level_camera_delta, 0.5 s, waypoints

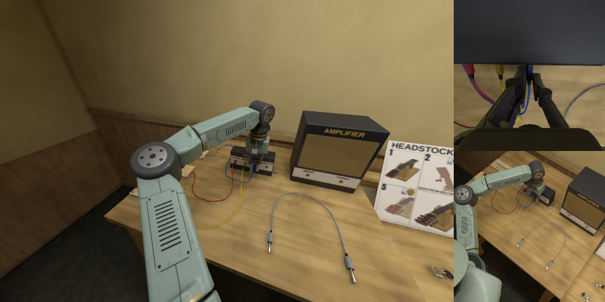R 120 399 522, 2 100 6, 95 0 -32, 10. Base. Camera 463, 0 52 85, 100 0 0

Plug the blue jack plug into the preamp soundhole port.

R505500513501500500490 B500500500
